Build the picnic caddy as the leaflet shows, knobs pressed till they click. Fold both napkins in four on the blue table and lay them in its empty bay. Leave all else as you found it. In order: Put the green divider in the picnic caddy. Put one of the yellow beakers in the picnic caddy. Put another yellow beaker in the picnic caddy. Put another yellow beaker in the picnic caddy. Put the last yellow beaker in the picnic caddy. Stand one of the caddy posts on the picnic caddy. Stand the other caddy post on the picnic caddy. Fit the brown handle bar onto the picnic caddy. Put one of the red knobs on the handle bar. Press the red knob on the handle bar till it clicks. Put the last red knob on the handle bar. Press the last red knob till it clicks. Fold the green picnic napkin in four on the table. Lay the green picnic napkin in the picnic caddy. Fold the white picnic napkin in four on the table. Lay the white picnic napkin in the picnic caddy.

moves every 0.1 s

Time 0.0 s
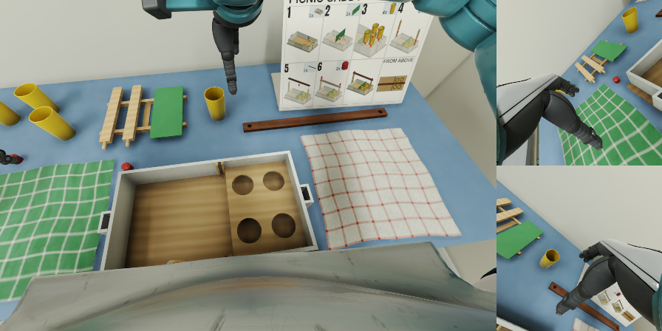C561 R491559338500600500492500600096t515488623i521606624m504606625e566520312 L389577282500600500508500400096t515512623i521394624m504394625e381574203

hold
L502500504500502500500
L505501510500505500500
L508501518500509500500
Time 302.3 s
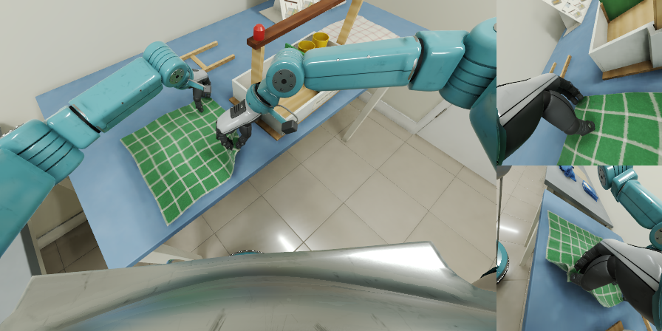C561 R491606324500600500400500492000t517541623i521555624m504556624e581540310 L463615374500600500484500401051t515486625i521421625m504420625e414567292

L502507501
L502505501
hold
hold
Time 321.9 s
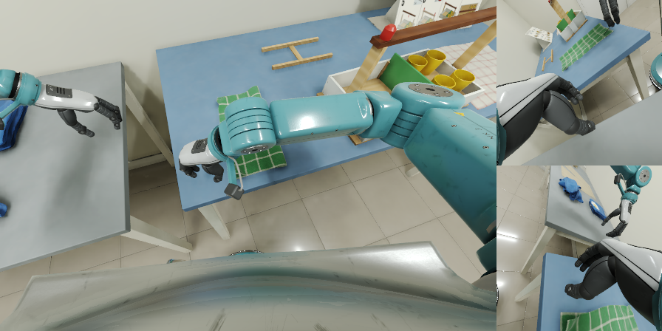C561 R475604302500600500405500532042t515519624i521575625m504575625e570561308 L402602335499600500410499456051t516486625i521421625m504420625e372554258

R519502512500516500500
R518502512500516500500
R516502512500515500500
R516503510500515499500
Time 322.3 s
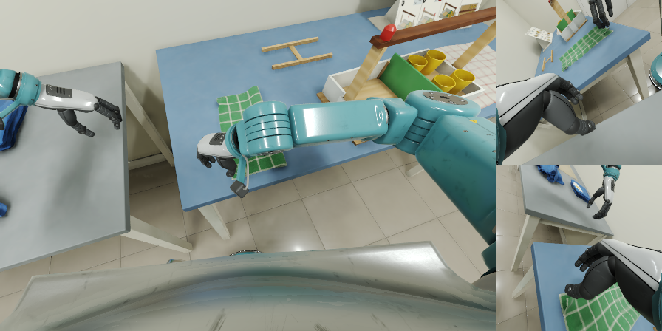C561 R482605307499600500415499553042t515519624i521575625m504575625e576564306 L402602335499600500410499456051t516486625i521421625m504420625e372554258

R516503509500516499500
R515503509500516500500
R515503509500515500500
R515503510500515500500e506502498
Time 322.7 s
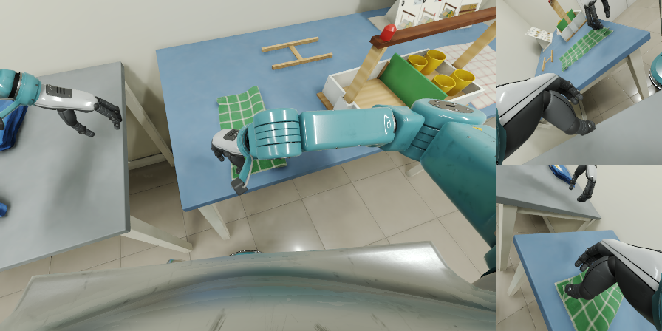C561 R489606311500600500430500572042t515519624i521575625m504575625e579566304 L402602335499600500410499456051t516486625i521421625m504420625e372554258

R515504509500516500500e505501498
R515504509500516499500e504503497
R515504509500515499500
R515504509500515500500
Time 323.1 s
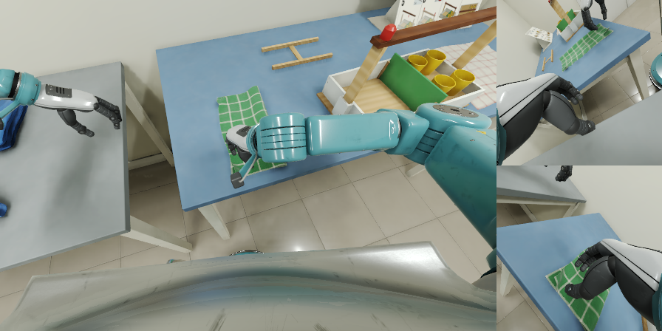C561 R496608315500600500449500586042t515519624i521575625m504575625e582567302 L402602335499600500410499456051t516486625i521421625m504420625e372554258

R515504509500516500500
R515505508500515500500
R513510507501512499500
R510515506500508499500
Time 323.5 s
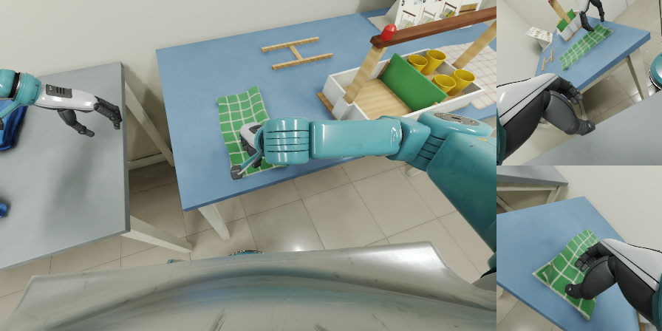C561 R502610319500600500468500595042t515519624i521575625m504575625e583570300 L402602335499600500410499456051t516486625i521421625m504420625e372554258

R507517504500504500500
R504515501
R502509500
hold
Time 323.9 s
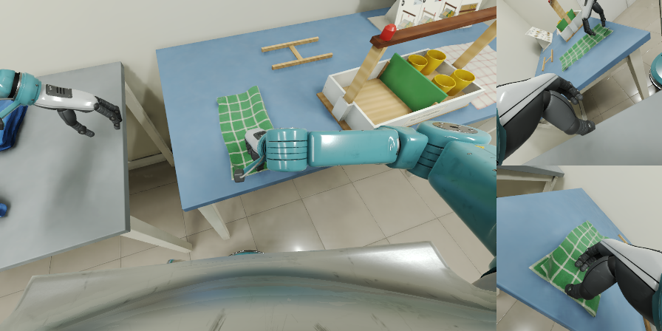C561 R504616320500600500472500596042t515519624i521575625m504575625e585572298 L402602335499600500410499456051t516486625i521421625m504420625e372554258

hold
hold
R500502500
R499507501
R499508501
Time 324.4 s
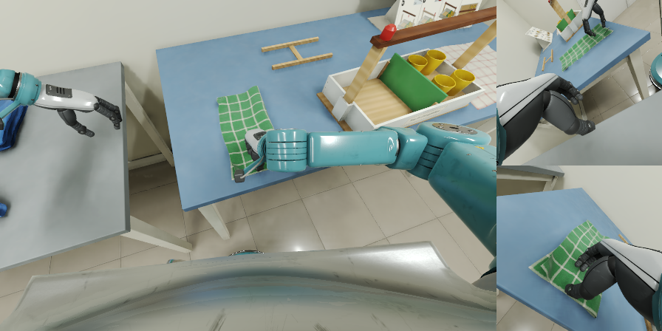C561 R504617320500600500472500596042t515519624i521575625m504575625e585573297 L402602335499600500410499456051t516486625i521421625m504420625e372554258

R500506501
R500504500
R500504500
hold
Rt500500501m500501501
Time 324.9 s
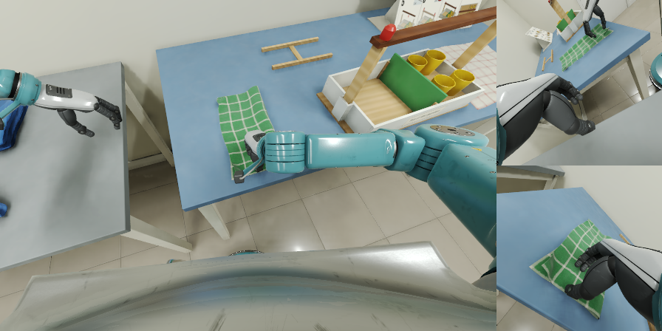C561 R504619320500600500472500596042t515518624i521575625m504575625e585573297 L402602335499600500410499456051t516486625i521421625m504420625e372554258

R501503500
hold
R500503500t500501500m501500500
R500503501t500507499i500496500m500498500
R500502502t501514498i500492499m500496499
R500502503t501517497i500490499m500495499
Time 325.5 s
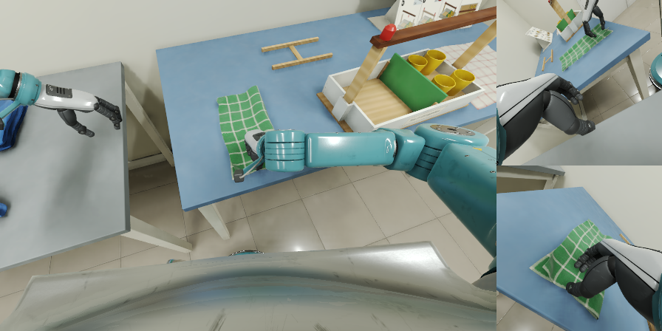C561 R504619321500600500472500596031t515526624i521570625m504572625e585573297 L402602335499600500410499456051t516486625i521421625m504420625e372554258

R499502503t501515497i500491498m500494499
R499502502t501510497i500492498m500494499
R499502502t500507499i500494499m500495500
R500502502i500496500m500496500
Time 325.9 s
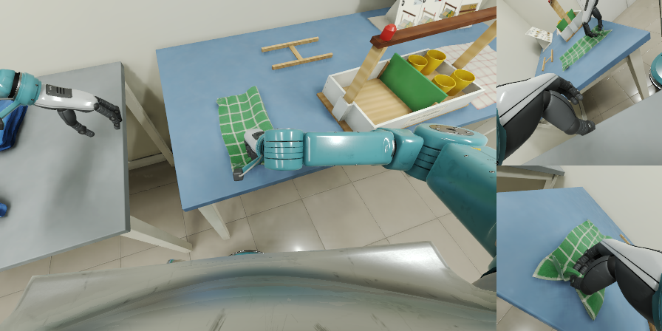C561 R503619322500600500472500596010t516538621i521561623m504565624e584573297 L402602335499600500410499456051t516486625i521421625m504420625e372554258

R500502502t500503500i500497500m500497500
R500503502t500504499i500496499m500496500
R499503503t500505499i500495499m500496500
R499503503t500506498
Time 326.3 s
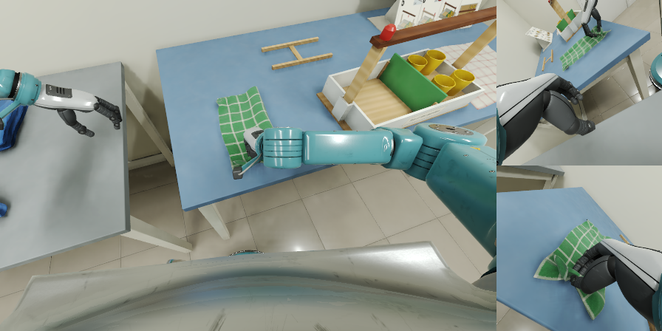C561 R503619323500600500472500596008t516538622i521560623m504561624e584573298 L402602335499600500410499456051t516486625i521421625m504420625e372554258

R500503503m500497500
R500503503t501507498i499495499
R500503503
R500503503t501507498m500498500
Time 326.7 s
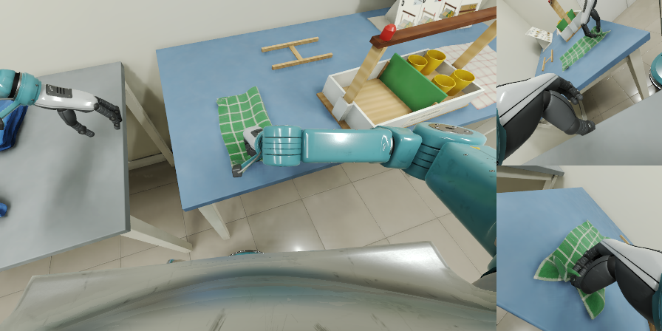C561 R503619324500600500471500596006t516538622i521559624m504559624e584573298 L402602335499600500410499456051t516486625i521421625m504420625e372554258

R500503503t501508498i500494499
R500502503
Rt501509498
R500503501i500494498m500498499
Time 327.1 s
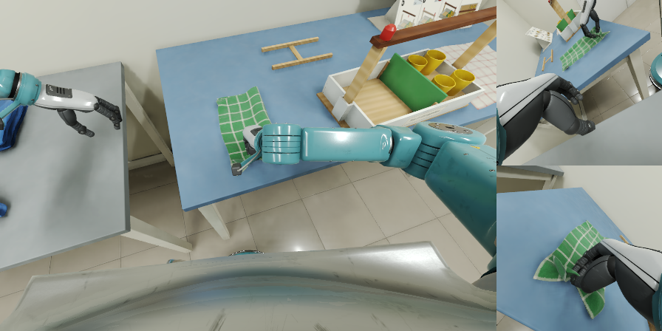C561 R503619325500600500472500596003t516540622i521558624m504558624e584573298 L402602335499600500410499456051t516486625i521421625m504420625e372554258

R500503501i500493498
Rt501507498m500497500
hold
hold
Rt500508497i499494498m500497499
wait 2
R501503500
R500499501
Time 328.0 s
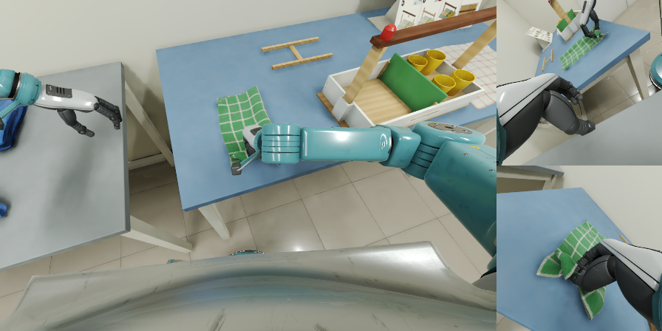C561 R502619325500600500471500596000t516541622i520556624m504557624e583573298 L402602335499600500410499456051t516486625i521421625m504420625e372554258

R500496504500501500500m500497499
R500493507i500493498
R499489508500501500500
R498485509
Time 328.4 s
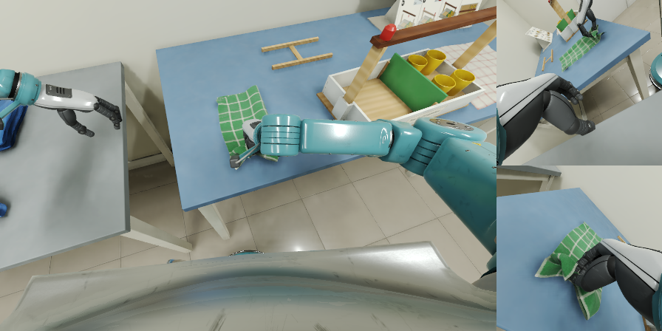C561 R502615328500600500473500596000t516541622i521556624m504556624e583572299 L402602335499600500410499456051t516486625i521421625m504420625e372554258

R497483511501501500500t501509497
R497483512
R497483513501500500500m500497499
R497482515502500500500
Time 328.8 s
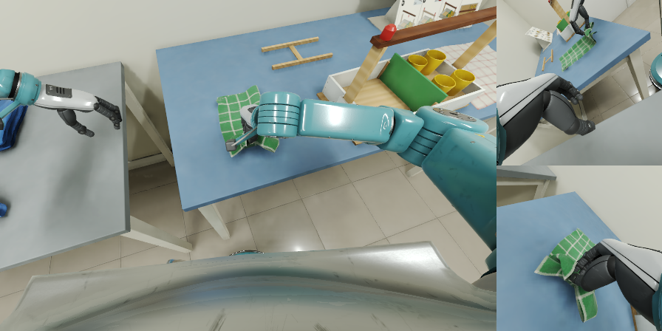C561 R501608333500600502473498596000t516541622i521556624m504556624e581568302 L402602335499600500410499456051t516486625i521421625m504420625e372554258

R497482516502501500500i500493497
R497483517t501510497
R496485517501501501500e495488507
R496486518502501501500
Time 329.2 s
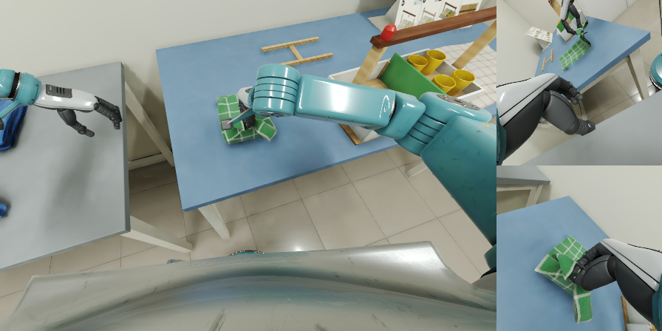C561 R499601340499600504475496597000t516542623i521557624m504556624e579564305 L402602335499600500410499456051t516486625i521421625m504420625e372554258

R496488519i499492497m501496498
R496490520502501500500
R495493520
R496496516501500501500
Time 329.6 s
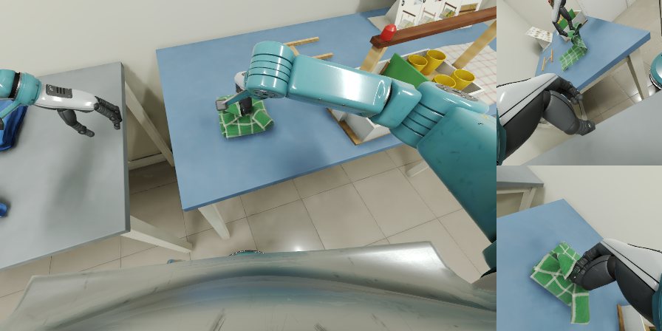C561 R497597349499600506476494597000t516542623i521557625m505556624e576561307 L402602335499600500410499456051t516486625i521421625m504420625e372554258

R498498508501500501500
hold
R500500500
hold
R500500501
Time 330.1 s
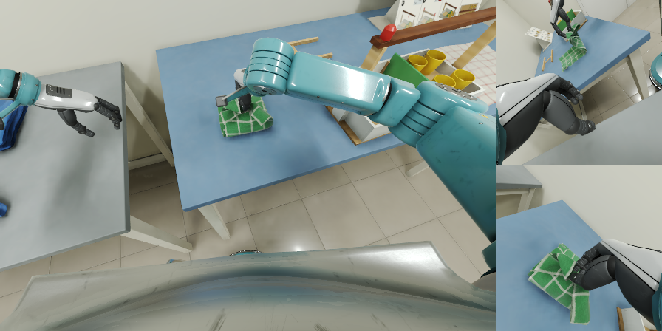C561 R497597350498600507476493597000t516542623i521557625m505556624e575561307 L402602335499600500410499456051t516486625i521421625m504420625e372554258

R498500508501501500500
R496501516
R496503520501501500500
R496506520502501501500
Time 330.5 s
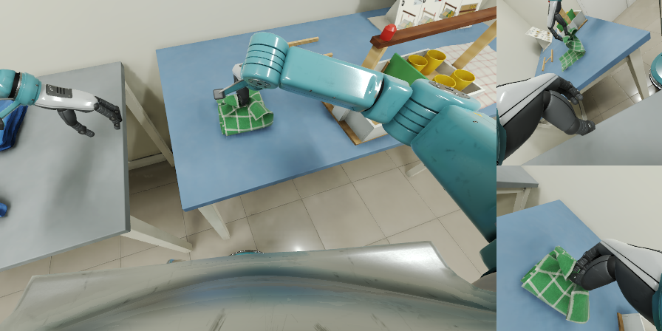C561 R496597357498600508477492597000t516542623i521557625m505556624e573560308 L402602335499600500410499456051t516486625i521421625m504420625e372554258

R496508519
R496510518502500500500
R496512517502500500500
R496514516502501501500e492501501
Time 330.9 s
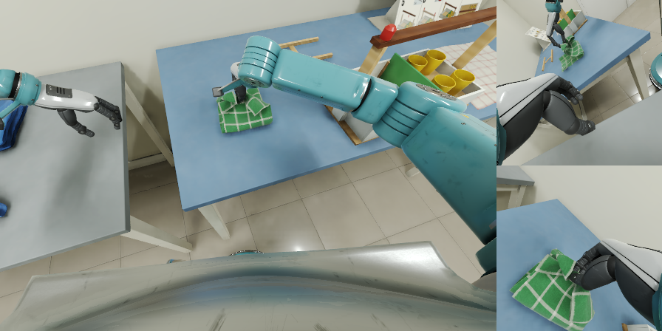C561 R494602365498599510478490597000t516542623i521557625m505556624e569561308 L402602335499600500410499456051t516486625i521421625m504420625e372554258

R497514516
R497514515
R497515513501500501500
R497515512502501501500
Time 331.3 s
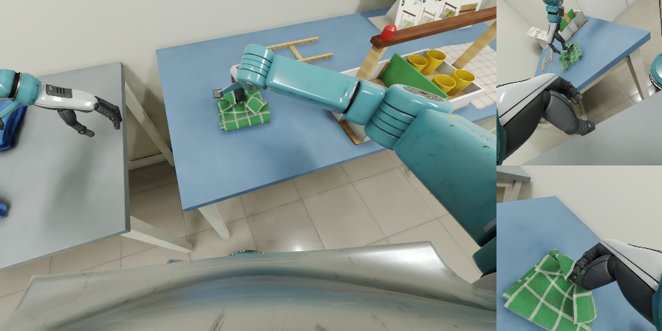C561 R493608371497599512479488597000t516542623i521557625m505556624e565562308 L402602335499600500410499456051t516486625i521421625m504420625e372554258

R497514510
R498513509
R499511508
R499508506501500500500
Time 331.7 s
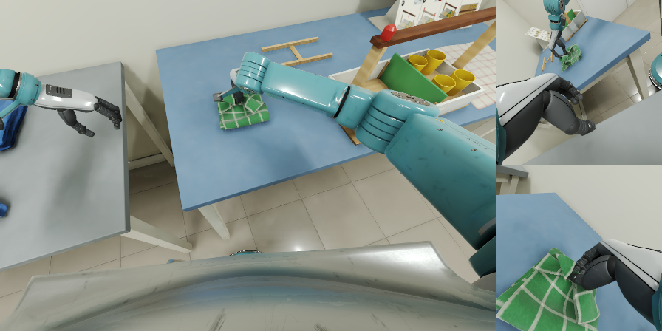C561 R492614375497599513479487597000t516542623i521557625m505556624e562564307 L402602335499600500410499456051t516486625i521421625m504420625e372554258

R499504503
hold
R500501500
hold
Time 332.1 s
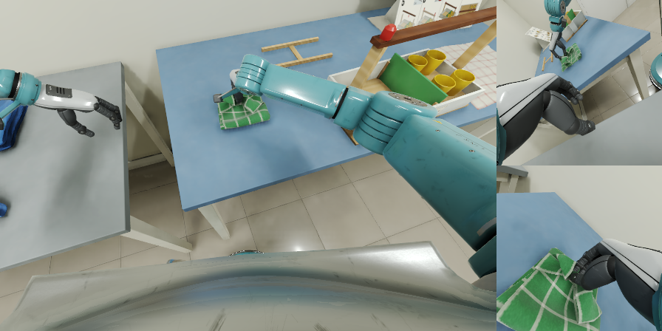C561 R492614376497599513479486597000t516542623i521557625m505556624e561565307 L402602335499600500410499456051t516486625i521421625m504420625e372554258

hold
Rt500501499i500498499m500502500
R500499501t499487501i500510501m499512501
Rt499477502i500518501m499519501
Rt499476502i500519501m500517501
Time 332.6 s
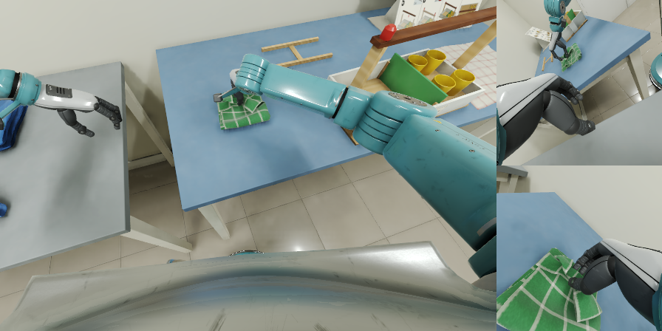C561 R492614376497599513479486597026t515528624i521569626m504570625e561565307 L402602335499600500410499456051t516486625i521421625m504420625e372554258

Rt500485501
hold
Rt500498500i500501500
hold
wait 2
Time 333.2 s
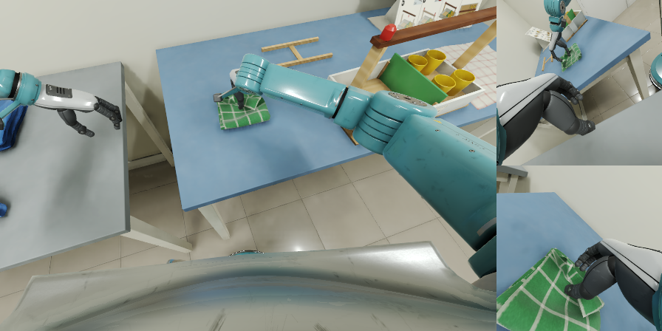C561 R492614376497599513479486597044t515517624i521576625m504576626e561565307 L402602335499600500410499456051t516486625i521421625m504420625e372554258

hold
R500501501
hold
R499500501
hold
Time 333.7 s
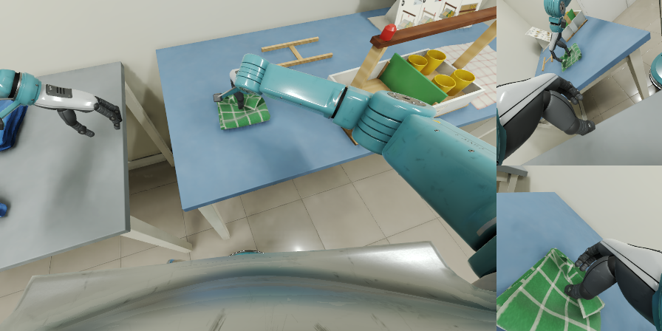C561 R491614376497599513479486597044t515517624i521576625m504576626e561565307 L402602335499600500410499456051t516486625i521421625m504420625e372554258

R500499501
R500500501
R500500502
hold
hold
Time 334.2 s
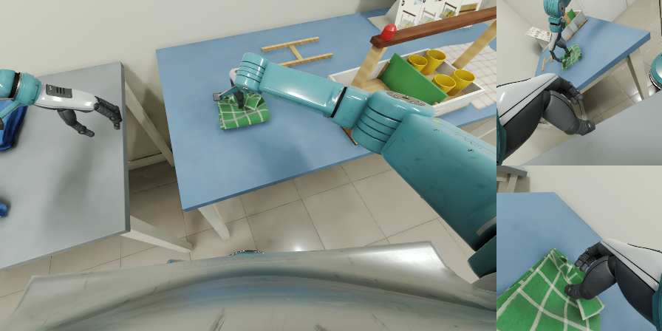C561 R491614377497599513479486597044t515517624i521576625m504576626e560565307 L402602335499600500410499456051t516486625i521421625m504420625e372554258

R500500501
hold
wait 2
R501502500
R502504500
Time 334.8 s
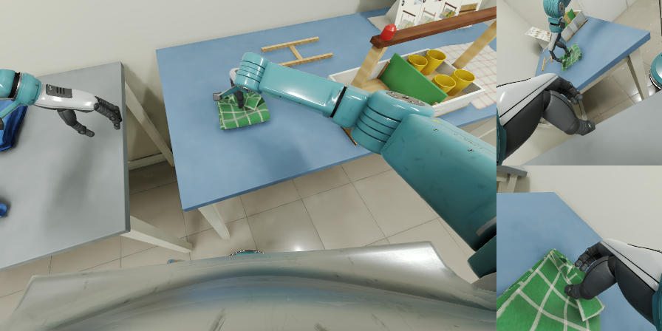C561 R491615377497599513479486597044t515517624i521576625m504576626e560565307 L402602335499600500410499456051t516486625i521421625m504420625e372554258

R503504502
R503503505
R503501508
R503500510
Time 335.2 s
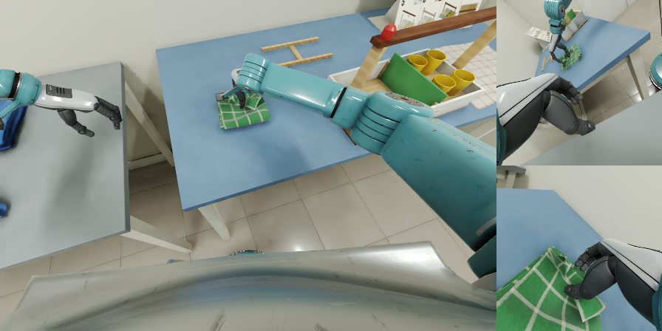C561 R493616379497599513479486597044t515517624i521576625m504576626e560565307 L402602335499600500410499456051t516486625i521421625m504420625e372554258

R505499511
R506499511
R506499511
R507499511
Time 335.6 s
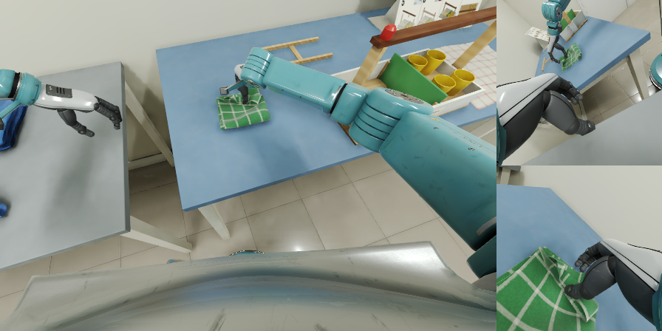C561 R495616384497599513479486597044t515517624i521576625m504576626e559564308 L402602335499600500410499456051t516486625i521421625m504420625e372554258

R507499511
R507499511
R505499511
R505499511
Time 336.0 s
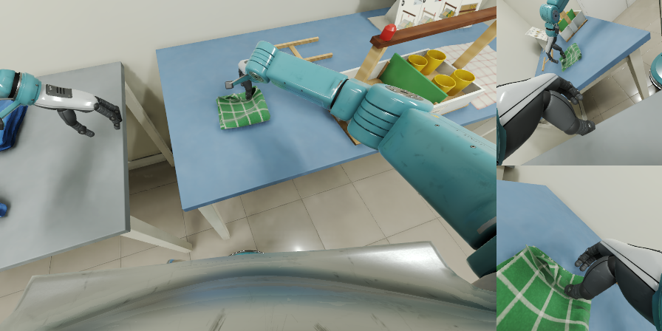C561 R498615389497599513479487597044t515517624i521576625m504576626e557562308 L402602335499600500410499456051t516486625i521421625m504420625e372554258

R505499511
R505500510
R503500506
R501500502
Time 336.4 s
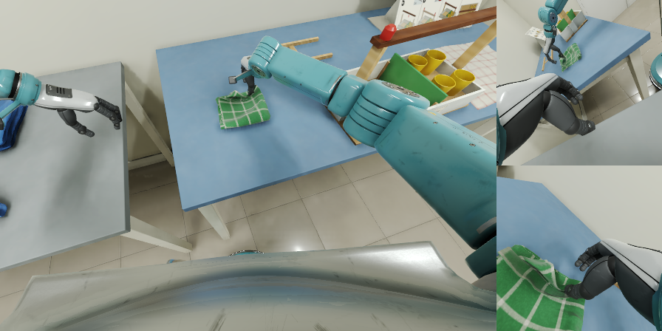C561 R500615393497599513479486597044t515517624i521576625m504576626e555561309 L402602335499600500410499456051t516486625i521421625m504420625e372554258

hold
hold
hold
R499492500
R498483500
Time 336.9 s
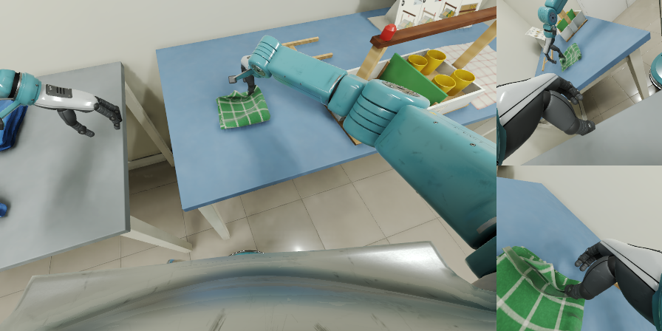C561 R500614393497599513479486597044t515517624i521576625m504576626e555560309 L402602335499600500410499456051t516486625i521421625m504420625e372554258

R495479493e507490504
R490482485e510493503
R486490476
R485500472
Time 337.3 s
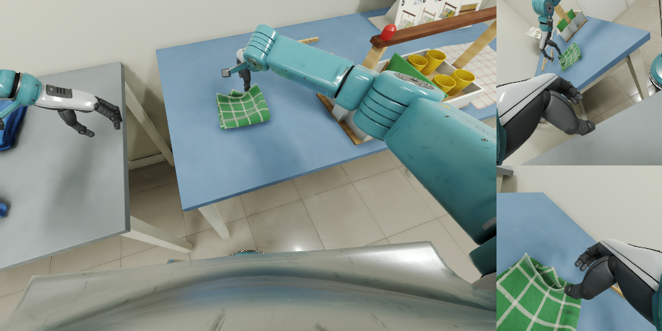C561 R496607387497599514479486597044t515517624i521576625m504576626e559558310 L402602335499600500410499456051t516486625i521421625m504420625e372554258

R487509475
R490516481
R493518489
R496518496
